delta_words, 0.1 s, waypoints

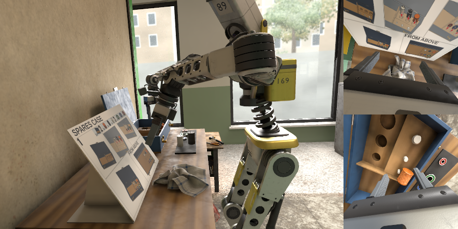R -112 270 1349, 0 100 0, 83 0 56, 68. L -78 223 775, -42 91 4, 11 0 99, 110. Base. Camera 403, -1 19 98, 100 6 0

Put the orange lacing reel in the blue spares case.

R right 6 down 2 near 6 ccw 9 L right 1 away 1 tipaway 0 B500500499
